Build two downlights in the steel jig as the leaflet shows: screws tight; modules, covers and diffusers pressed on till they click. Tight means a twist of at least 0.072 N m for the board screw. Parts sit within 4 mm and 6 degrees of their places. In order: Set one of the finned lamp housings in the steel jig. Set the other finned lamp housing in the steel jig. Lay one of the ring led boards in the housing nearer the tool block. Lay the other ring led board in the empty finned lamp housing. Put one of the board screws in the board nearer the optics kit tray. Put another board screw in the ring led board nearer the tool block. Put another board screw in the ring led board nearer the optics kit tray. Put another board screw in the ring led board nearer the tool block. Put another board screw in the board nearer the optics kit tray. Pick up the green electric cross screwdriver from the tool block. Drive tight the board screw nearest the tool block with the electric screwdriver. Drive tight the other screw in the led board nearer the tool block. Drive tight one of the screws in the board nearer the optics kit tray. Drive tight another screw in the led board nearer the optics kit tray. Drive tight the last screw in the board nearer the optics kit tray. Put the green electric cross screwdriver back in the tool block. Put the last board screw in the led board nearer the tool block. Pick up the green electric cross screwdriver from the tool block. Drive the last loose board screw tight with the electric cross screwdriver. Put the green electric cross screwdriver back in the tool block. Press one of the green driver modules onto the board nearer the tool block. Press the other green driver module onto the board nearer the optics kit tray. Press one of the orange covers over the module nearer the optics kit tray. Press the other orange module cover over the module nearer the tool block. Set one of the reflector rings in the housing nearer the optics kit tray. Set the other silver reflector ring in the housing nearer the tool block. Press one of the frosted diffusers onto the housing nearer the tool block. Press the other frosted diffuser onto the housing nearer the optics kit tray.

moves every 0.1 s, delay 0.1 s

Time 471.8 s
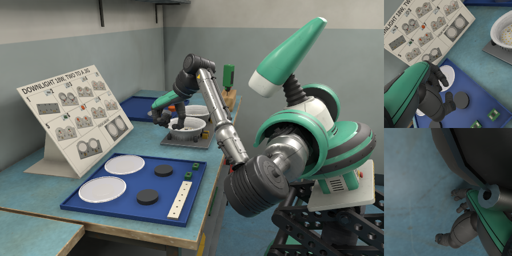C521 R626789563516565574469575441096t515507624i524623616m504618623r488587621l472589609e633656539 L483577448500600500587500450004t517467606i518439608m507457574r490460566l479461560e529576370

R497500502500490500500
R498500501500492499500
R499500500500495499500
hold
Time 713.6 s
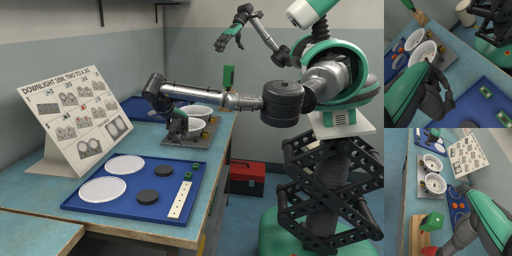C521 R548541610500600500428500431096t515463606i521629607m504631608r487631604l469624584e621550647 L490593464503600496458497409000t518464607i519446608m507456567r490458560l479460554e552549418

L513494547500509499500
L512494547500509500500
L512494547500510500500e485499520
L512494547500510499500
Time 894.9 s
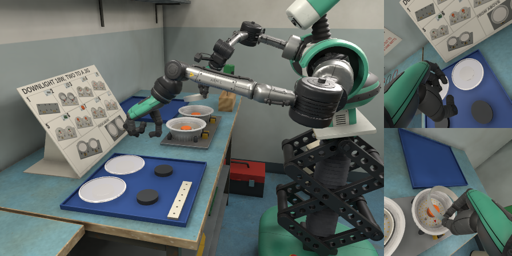C521 R513578544500600500448500586000t515542624i516553625m506545563r490543556l478542551e565519598 L465580439500600500600500493014t517474606i518432608m506456574r490460566l479461559e567544405

hold
hold
R500505500
R500510500
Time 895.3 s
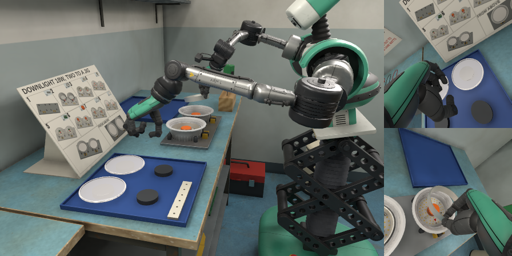C521 R513578544500600500449500586000t515542624i516553625m506545563r490543556l478542551e565518597 L465580439500600500600500493014t517474606i518432608m506456574r490460566l479461559e567544405

R500513501
R499513502
R499514502
R499513501
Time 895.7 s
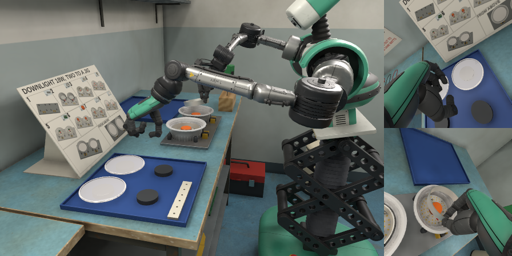C521 R513583544501600500448500586000t515542624i516553625m506545563r490543556l478542551e564520597 L465580439500600500600500493014t517474606i518432608m506456574r490460566l479461559e567544405

R500511500
R500509500
R500505501
hold
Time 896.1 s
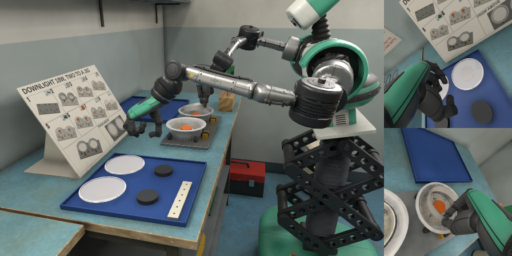C521 R513588544500600500448500586000t515542624i516553625m506545563r490543556l478542551e564523597 L465580439500600500600500493014t517474606i518432608m506456574r490460566l479461559e567544405

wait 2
R501501500
R500503500
R500504500
R500505500
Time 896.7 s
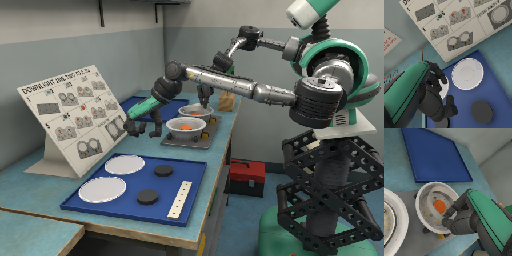C521 R513589545500600500448500586000t515542624i516553625m506545563r490543556l478542551e564523597 L465580439500600500600500493014t517474606i518432608m506456574r490460566l479461559e567544405

R501505499
R501505499
R500505500
R500505500
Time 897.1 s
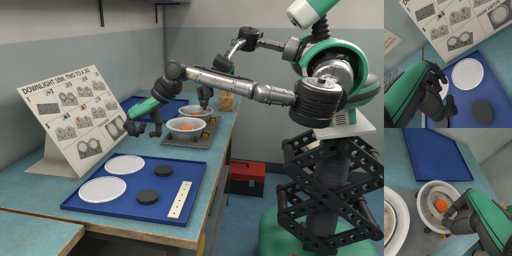C521 R513591544500600500448500586000t515542624i516553625m506545563r490543556l478542551e563524597 L465580439500600500600500493014t517474606i518432608m506456574r490460566l479461559e567544405

R500505500500499501500e500498499
R501505500
R501504500500500500500
R500504500
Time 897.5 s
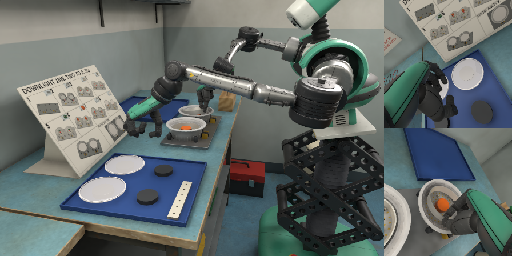C521 R513593544500600500448500585000t515542624i516553625m506545563r490543556l478542551e563524597 L465580439500600500600500493014t517474606i518432608m506456574r490460566l479461559e567544405

R500505500
R500505500
R500505500
R500505500
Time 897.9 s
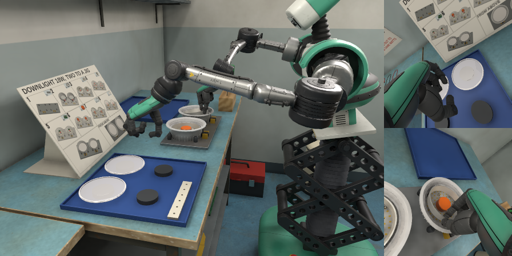C521 R513595544500600500448500585000t515542624i516553625m506545563r490543556l478542551e563526597 L465580439500600500600500493014t517474606i518432608m506456574r490460566l479461559e567544405

R501505500
R501505500
hold
R500502500
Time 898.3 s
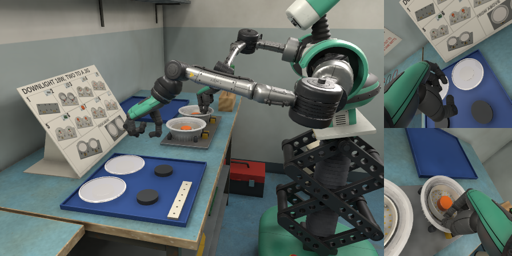C521 R513598544500600500448500585000t515542624i516553625m506545563r490543556l478542551e563527597 L465580439500600500600500493014t517474606i518432608m506456574r490460566l479461559e567544405

R500500500
Rt508527487
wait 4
Rt502504498i501494497
Rt501491500i499505501
Ri499505501
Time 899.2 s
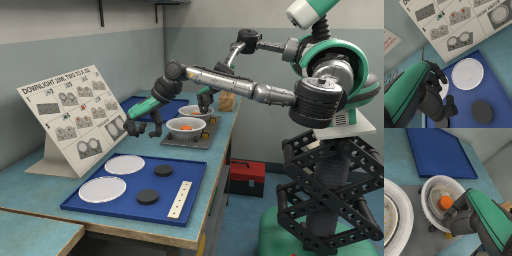C521 R513598544500600500448500585000t515541624i516553625m506545563r490543556l478542551e563527597 L465580439500600500600500493014t517474606i518432608m506456574r490460566l479461559e567544405

Rt501490500i499505501
Rt500489501i499505501
Rt500491502i499505500
Rt501495503i500503500
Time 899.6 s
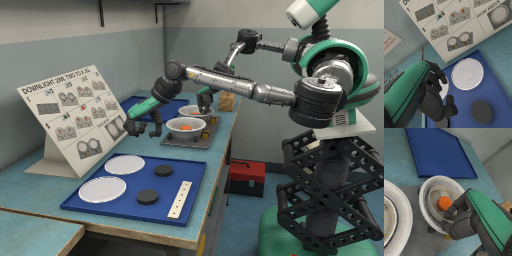C521 R513598545500600500448500586000t516536623i516558626m506545563r490543556l478542551e563527597 L465580439500600500600500493014t517474606i518432608m506456574r490460566l479461559e567544405

Rt502502502i500501499
Rt503504502
Rt503504502
Rt503503501
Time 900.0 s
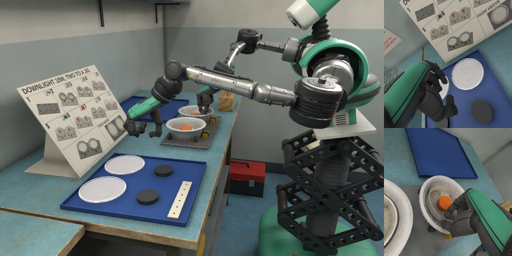C521 R513597544500600500448500585000t516539625i516560626m506545563r490543556l478542551e563527597 L465580439500600500600500493014t517474606i518432608m506456574r490460566l479461559e567544405

Rt502501500
Rt502496500
R499500500t501491500
R499499500t501491500
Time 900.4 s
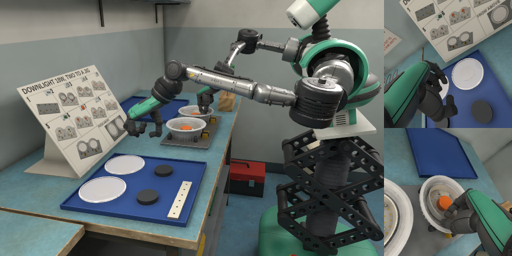C521 R513597544500600500448500585000t516540625i516560626m506545563r490543556l478542551e563527597 L465580439500600500600500493014t517474606i518432608m506456574r490460566l479461559e567544405

R500498500t501491500
R501498499t501491500
R501497499t500493500
R501497499t500497500
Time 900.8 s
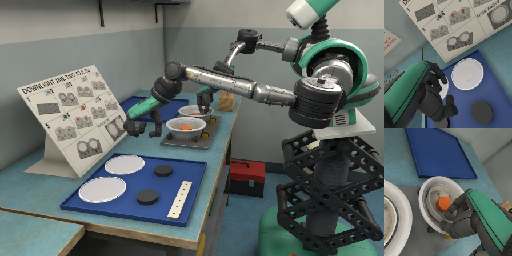C521 R513597545500600500448500586002t517535624i516560626m506545563r490543556l478542551e563527597 L465580439500600500600500493014t517474606i518432608m506456574r490460566l479461559e567544405

R501497499t500501501
R501497499t500506501
Rt499507501
hold
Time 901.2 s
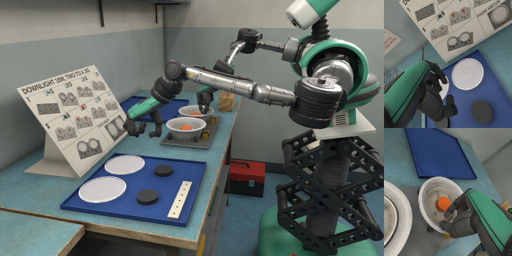C521 R513596544500600500448500585000t517537624i516560626m506545563r490543556l478542551e563526597 L465580439500600500600500493014t517474606i518432608m506456574r490460566l479461559e567544405

Rt499499500i503502500
Rt499496500
Rt499495500
Rt500496500i503502500
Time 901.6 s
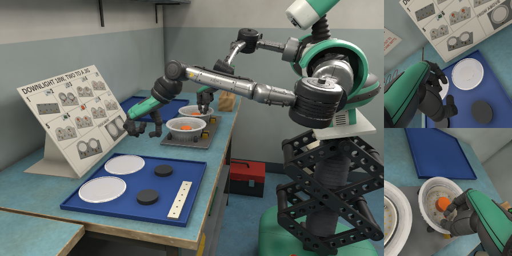C521 R513596544500600500448500585000t516538624i518562626m506545563r490543556l478542551e563526597 L465580439500600500600500493014t517474606i518432608m506456574r490460566l479461559e567544405

R500499500t500498500
R500497500i502501500
R500494500
R500492500
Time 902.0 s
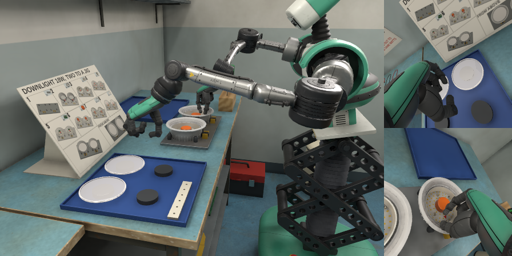C521 R513595544500600500448500585003t516536624i521563626m506545563r490543556l478542551e563526597 L465580439500600500600500493014t517474606i518432608m506456574r490460566l479461559e567544405

R501492500
R501494500
hold
hold
